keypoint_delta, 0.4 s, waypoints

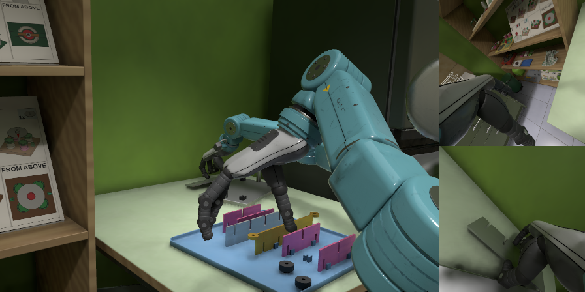R -9 391 1470, 5 100 3, -66 1 75, 25, tips 17 20 106, 17 75 108, 6 44 63. L 47 221 603, 0 100 0, 98 0 18, 96, tips 15 12 123, 21 -106 124, 4 -106 125. Base. Camera 400, 1 18 98, 100 -3 0

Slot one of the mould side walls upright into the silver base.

R511476486488501515506499492t501508499i502490496m500500500 L500500500 B500500500
